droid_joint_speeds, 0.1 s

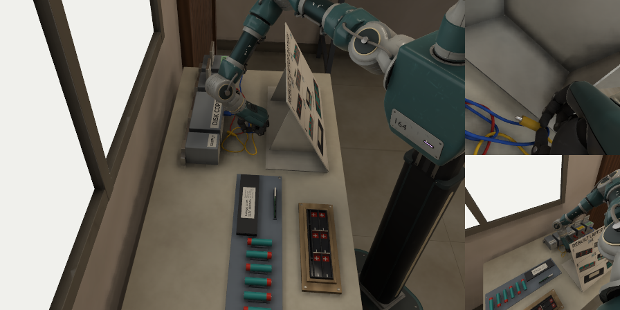R joints 38 95 -83 103 -74 77 31, 180 -449 48, -2 -2 -100, -86 51 1, 0, tips 17 36 106, 19 52 108, 7 44 66, -10 42 59, -22 40 54. Torso joints 740. Base. Camera 826 384 1012, -39 -58 -71, -83 56 1

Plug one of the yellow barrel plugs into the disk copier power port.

[-0.01, -0.02, 0.10, 0.23, -0.51, 0.22, -0.33, 1.00, 0.000, 0.000, 0.000, 0.000, 0.000, 0.000, 0.000, 0.000, 0.000, 0.000, 0.000, 0.000, 0.000, 0.000, 0.000, 0.000, 0.000, 0.000, 0.00]
